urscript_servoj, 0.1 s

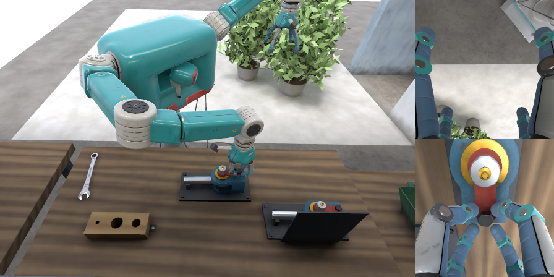R joints 91 31 -85 80 96 -79 -24, 498 -75 110, -1 0 -100, 2 100 0, 24, tips 0 -19 123, 19 0 123, 0 19 123, -19 0 124. L joints 143 100 -114 121 -57 98 -46, 309 372 349, 0 0 -100, 0 -100 0, 126, tips 0 73 123, 73 0 123, 0 -73 123, -73 0 123. Torso joints 462. Base. Camera 758 -487 727, -50 50 -70, 70 72 1
servoj([1.5850, 0.5488, -1.4802, 1.3921, 1.6794, -1.3850, -0.4123]) # right
rq_move(206) # right
set_thumb([0.000, -0.019, 0.123]) # right
set_index([0.019, 0.000, 0.123]) # right
set_middle([0.000, 0.019, 0.123]) # right
set_ring([-0.019, 0.000, 0.124]) # right
servoj([2.4963, 1.7452, -1.9980, 2.1174, -0.9944, 1.7134, -0.8002]) # left
rq_move(0) # left
set_thumb([0.000, 0.073, 0.123]) # left
set_index([0.073, 0.000, 0.123]) # left
set_middle([0.000, -0.073, 0.123]) # left
set_ring([-0.073, 0.000, 0.123]) # left
set_torso([0.462])
set_base([0.000, 0.000, 0.0000])

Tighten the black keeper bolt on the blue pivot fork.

servoj([1.5824, 0.5504, -1.4796, 1.3972, 1.6751, -1.3780, -0.8936]) # right
rq_move(207) # right
set_middle([0.000, 0.018, 0.123]) # right
set_ring([-0.018, 0.000, 0.123]) # right
servoj([2.4952, 1.7464, -1.9988, 2.1195, -0.9955, 1.7115, -0.7999]) # left
set_torso([0.463])
set_base([0.000, 0.000, 0.0001])
